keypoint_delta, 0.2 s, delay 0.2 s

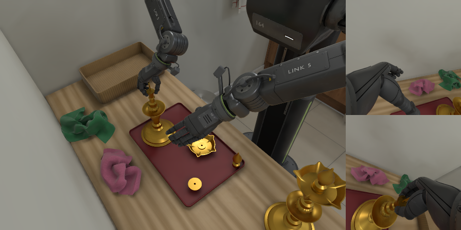R -128 612 658, 0 100 0, -99 0 -11, 20, tips 13 22 104, 18 54 105, 3 55 105, -10 49 102, -23 51 92. L -12 518 428, -42 77 48, 75 0 66, 81, tips 13 10 103, 18 -89 104, 3 -89 105, -11 -90 102, -24 -88 86. Base. Camera 1696, -6 75 66, 100 8 0

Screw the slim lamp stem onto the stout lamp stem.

R501497499499501520503501481t500497500i500503500m500502500r500503500l500503500 L501500500t500500500 B500500500
